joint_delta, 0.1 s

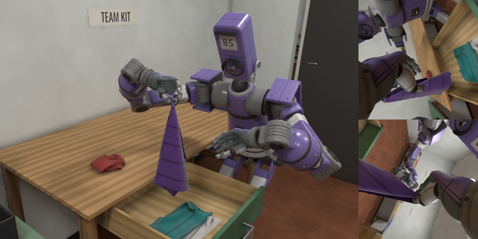R joints 112 41 -42 92 129 -68 -116, 545 -42 1186, 60 75 -28, -78 63 0, 0, tips 17 40 125, 21 50 125, 7 45 124, -12 47 122. L joints 90 44 -30 94 125 -92 -121, 504 117 1031, 41 -73 -54, 87 49 0, 37, tips 15 -21 124, 21 -73 125, 4 -73 125, -12 -73 121. Torso joints 336. Base. Camera 1351 531 1491, -78 -53 -35, -57 82 3

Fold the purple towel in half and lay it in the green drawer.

R500500500499500500500500t502535481i498479489m498492496r500500500 L500500500500500500500501t500500500r501501501 B500500500
